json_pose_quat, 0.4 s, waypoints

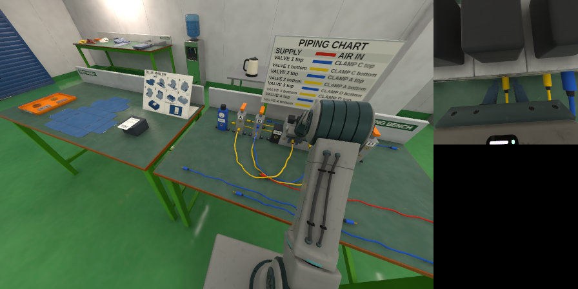R 705 -77 58, 42 -4 -91, -9 -100 0, 32. Base. Camera 4 173 607, 70 20 -69, 27 -96 0
{"arm": {"position": [0.705, -0.077, 0.058], "rotation": [0.011, 0.976, -0.045, 0.214], "gripper": 0.032}, "base": [0.000, 0.000, 0.000]}

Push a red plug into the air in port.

{"arm": {"position": [0.685, -0.078, 0.111], "rotation": [0.010, 0.975, -0.050, 0.216]}}
